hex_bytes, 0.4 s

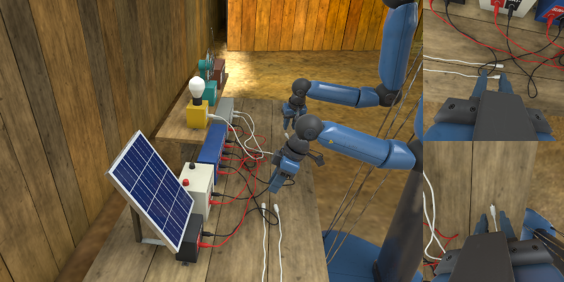R 347 706 1306, -4 95 31, 99 0 11, 28. L 190 645 808, -34 94 6, 18 0 98, 28. Base. Camera 769, 0 51 86, 100 1 0

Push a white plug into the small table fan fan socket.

7D77ED8E87F07E581BB31800800800800800800B32800800800
